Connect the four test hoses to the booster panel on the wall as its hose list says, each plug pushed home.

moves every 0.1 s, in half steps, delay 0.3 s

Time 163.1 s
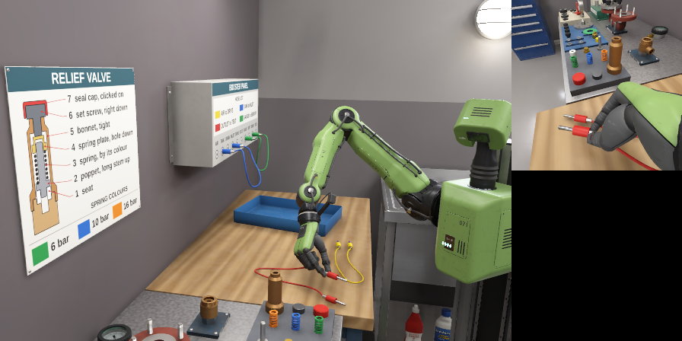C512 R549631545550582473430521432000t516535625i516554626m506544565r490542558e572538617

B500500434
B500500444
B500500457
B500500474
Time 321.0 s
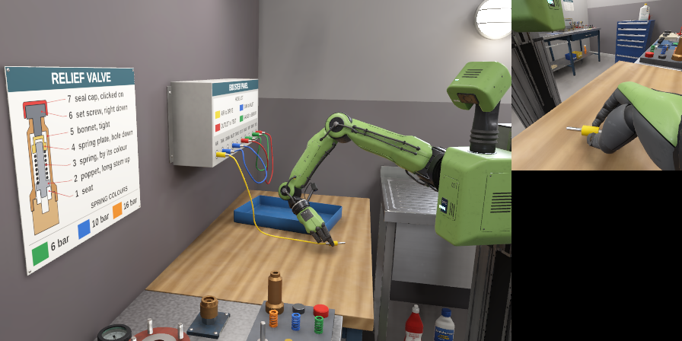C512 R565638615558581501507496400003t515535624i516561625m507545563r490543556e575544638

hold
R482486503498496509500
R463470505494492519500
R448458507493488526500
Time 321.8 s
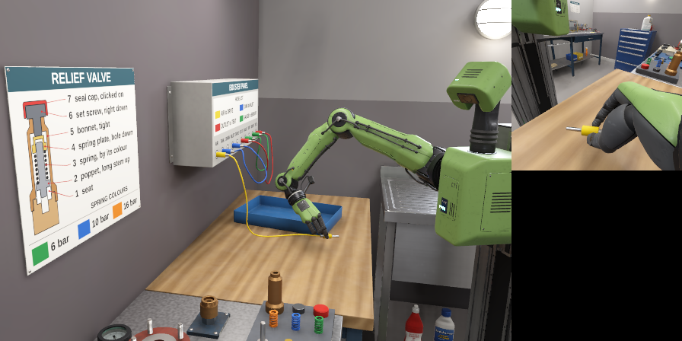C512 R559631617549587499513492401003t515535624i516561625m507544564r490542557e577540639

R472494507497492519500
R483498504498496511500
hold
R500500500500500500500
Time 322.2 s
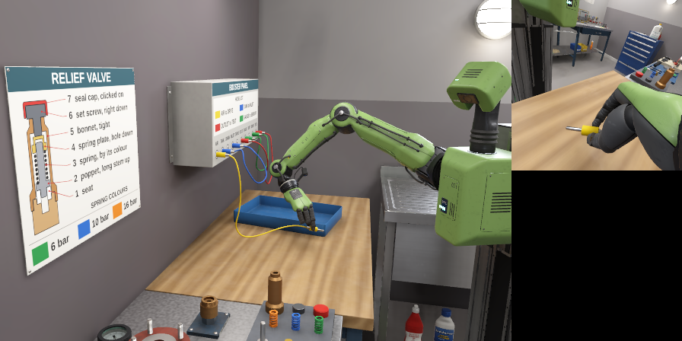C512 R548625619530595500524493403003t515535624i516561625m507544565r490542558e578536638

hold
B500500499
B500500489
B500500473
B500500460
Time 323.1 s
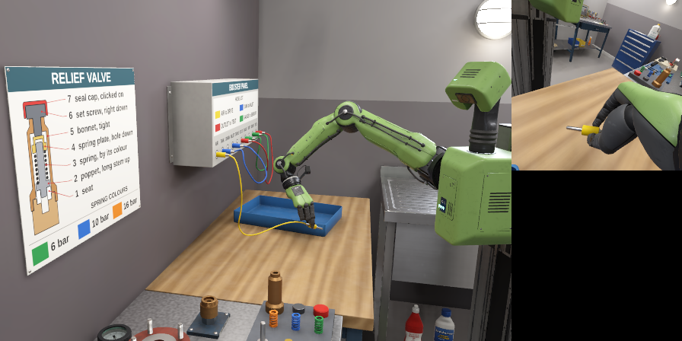C512 R551625627525597499520493402003t515535624i515561625m507544565r490542558e584535643

hold
hold
hold
hold
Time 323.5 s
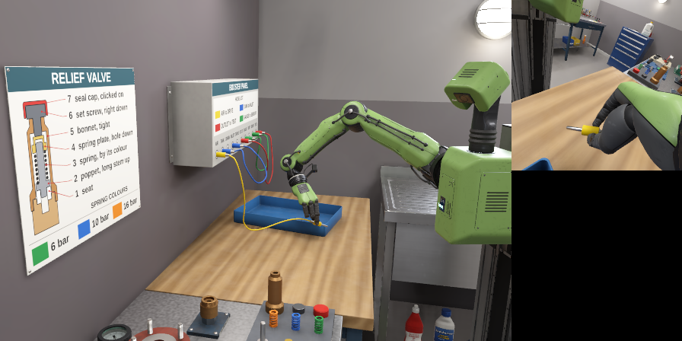C512 R554625632525597497515493401003t515535624i515561625m507544565r490542558e588535646

hold
hold
hold
hold
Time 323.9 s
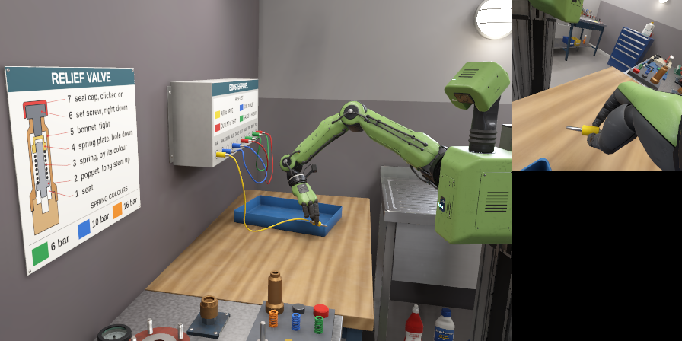C512 R554625631525597497516493401003t515535624i515561625m507544565r490542558e588535646

hold
hold
hold
hold
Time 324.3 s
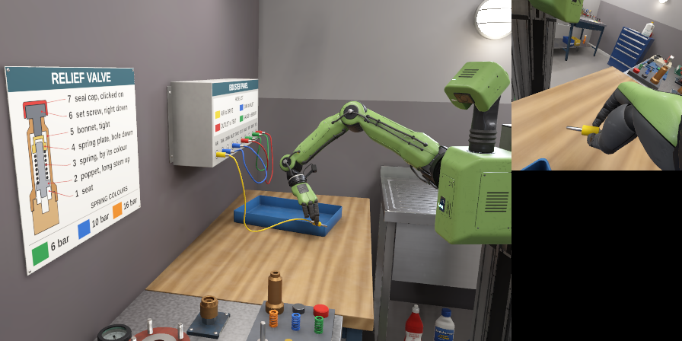C512 R554625631525597497516493401003t515535624i515561625m507544565r490542558e588535646

R490490502499494507500
R480480504497486516500
R471470506496480523500
R466466508495476527500
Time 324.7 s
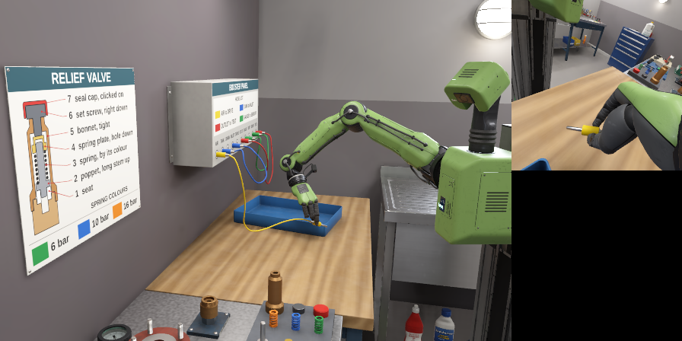C512 R554625631525597497516493401003t515535624i515561625m507544565r490542558e588535646

R462458509495476530500
R461454511495476530500
R458450514498474530500
R457448515499474531500
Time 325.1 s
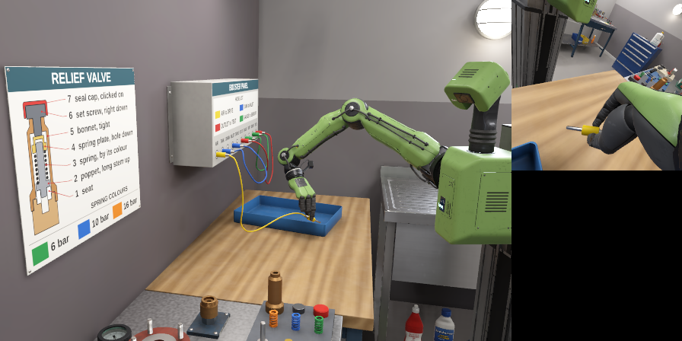C512 R548620633511599497529494404003t515535624i515561625m507544565r490542558e588532645

R457444515499476531500
R459442517499476531500
R462440519502476531500
R460440521502476531500
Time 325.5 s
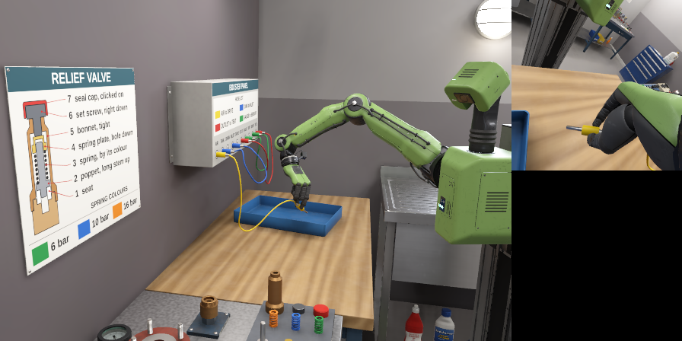C512 R539610635490599495547500411003t515535624i515561625m507544565r490542558e590528643

R462440519502478531500
R463440521503478532500
R466440521505478531500
R467442519505476531500
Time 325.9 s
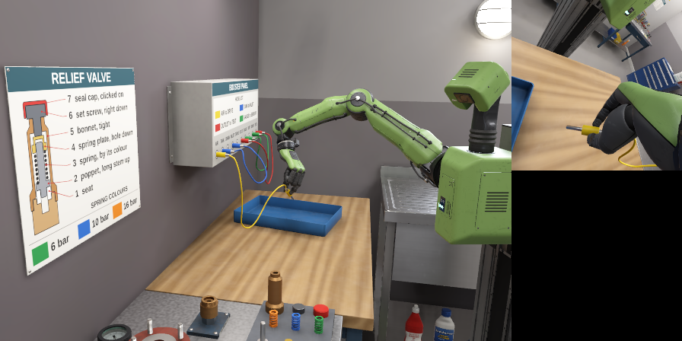C512 R530598639469595492560512421003t515535624i515561625m507544565r490542558e591524641

R467444519506476532500
R469444520506478532500
R471446520506478532500
R476450519506478532500
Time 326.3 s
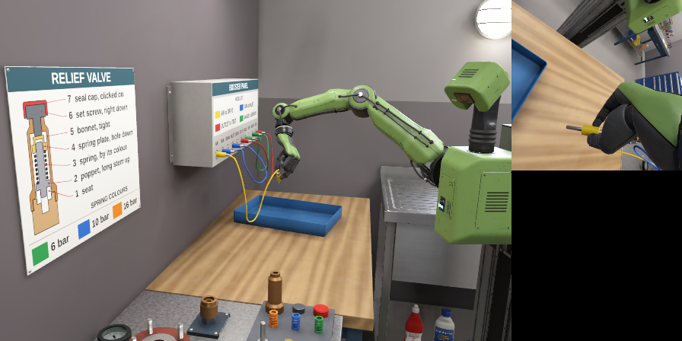C512 R522585643451586488567529432003t515535624i515561625m507544565r490542558e592521640

R477454517508478531500t499505499m500500501
R477456517509480532500
R478462513509480532500
R481468513509478532500
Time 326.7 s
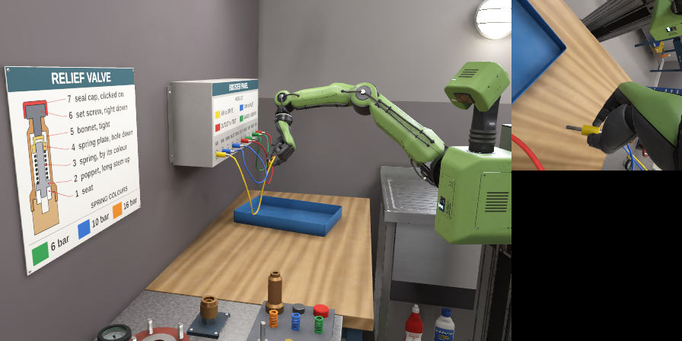C512 R516574647434573482569548445003t515535624i515561625m507544565r490542558e594519640

R485474511509478532500
R486478509509478532500
R491484508506478532500
R492488506506478532500
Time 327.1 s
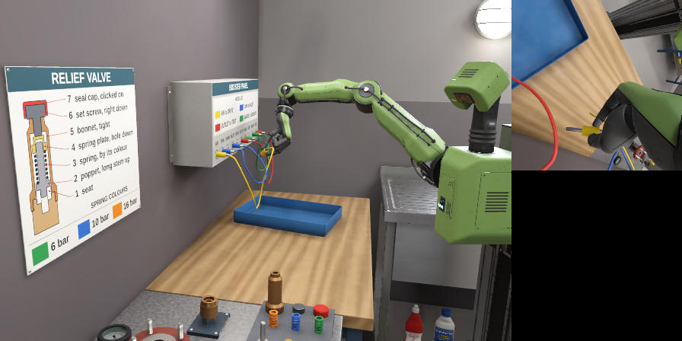C512 R511565650423558475563566459003t514535624i515561625m507544566r490542558e597518641

R495494506508478531500
R496498504508478531500
R497500503508478531500
R500500503509478532500
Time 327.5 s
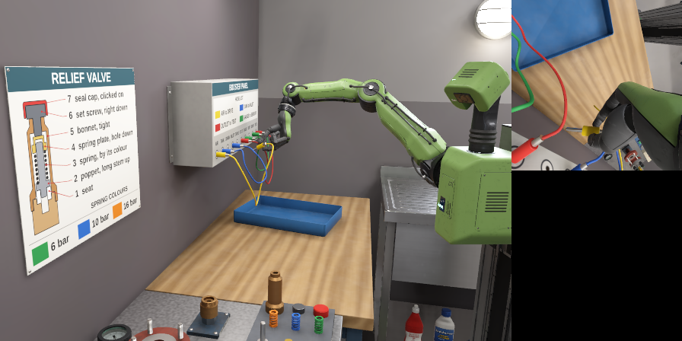C512 R508561652416541464552581472003t514535624i515561625m507544566r490542558e602517645

R503502503509478532500
R504504501509478532500t502505499i501495499
R503504500512478529500
R500504500516478527500
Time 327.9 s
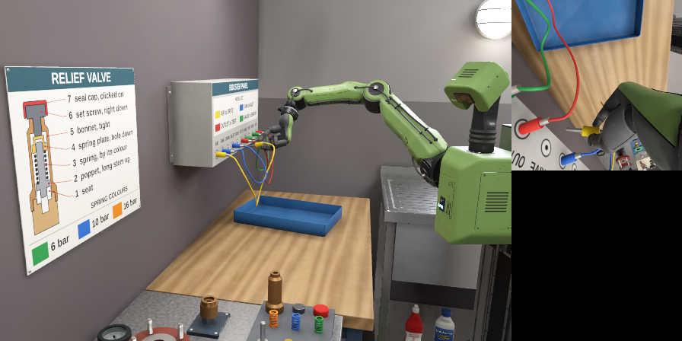C512 R508560652415525453536592484003t514535624i515561625m507544566r490542558e607519649

R489502504521484519500
R478502507525490508500
R471498506524494500500
R472496502520498496500
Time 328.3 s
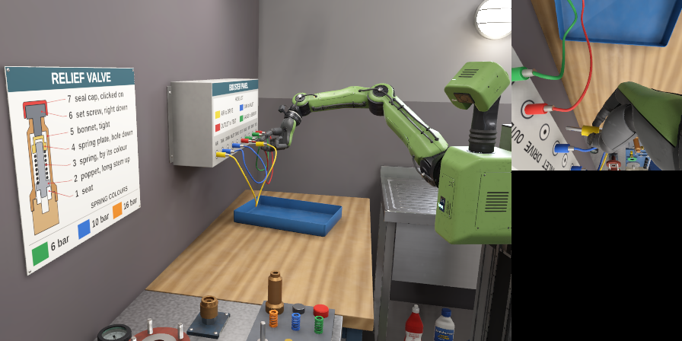C512 R508560652420512441517599497003t515535624i516561625m507544566r490542558e612521654

R482496500
R494498500
R501500501500500500500
hold
